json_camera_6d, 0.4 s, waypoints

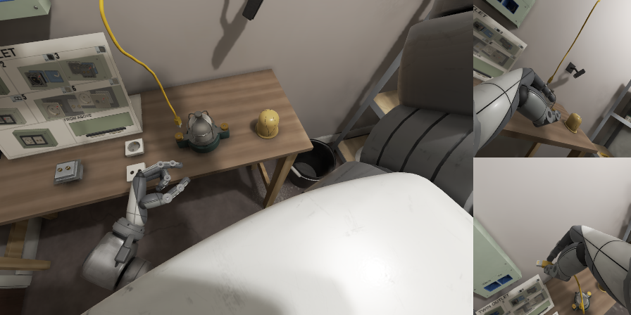R -222 -337 118, -63 3 77, 49 -76 43, 2, tips 16 36 134, 19 61 136, 7 49 68, -11 47 60. L -137 39 512, 83 -38 41, 46 88 -11, 12, tips 15 -31 134, 17 -70 135, 7 -47 80, -11 -44 71. Base. Head -31 60. Camera 1397, 0 -49 -87
{"right": {"position": [-0.222, -0.337, 0.118], "rotation": [-0.600, -0.653, -0.462, 0.490, -0.757, 0.433], "gripper": 0.002, "thumb": [0.016, 0.036, 0.134], "index": [0.019, 0.061, 0.136], "middle": [0.007, 0.049, 0.068], "ring": [-0.011, 0.047, 0.060]}, "left": {"position": [-0.137, 0.039, 0.512], "rotation": [0.320, -0.275, -0.907, 0.456, 0.884, -0.107], "gripper": 0.012, "thumb": [0.015, -0.031, 0.134], "index": [0.017, -0.070, 0.135], "middle": [0.007, -0.047, 0.080], "ring": [-0.011, -0.044, 0.071]}, "base": [0.000, 0.000, 0.000], "head": [-0.539, 1.053]}

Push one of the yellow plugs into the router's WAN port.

{"right": {"position": [-0.219, -0.338, 0.119], "rotation": [-0.599, -0.654, -0.462, 0.490, -0.756, 0.434], "gripper": 0.000, "thumb": [0.025, 0.054, 0.128], "index": [0.021, 0.043, 0.129], "middle": [0.007, 0.048, 0.067], "ring": [-0.011, 0.047, 0.060]}, "left": {"position": [-0.135, 0.039, 0.512], "rotation": [0.320, -0.275, -0.906, 0.456, 0.884, -0.107], "gripper": 0.012, "thumb": [0.015, -0.031, 0.134], "index": [0.016, -0.070, 0.135], "middle": [0.007, -0.047, 0.079], "ring": [-0.011, -0.044, 0.071]}, "base": [0.003, 0.010, 0.002], "head": [-0.538, 1.053]}
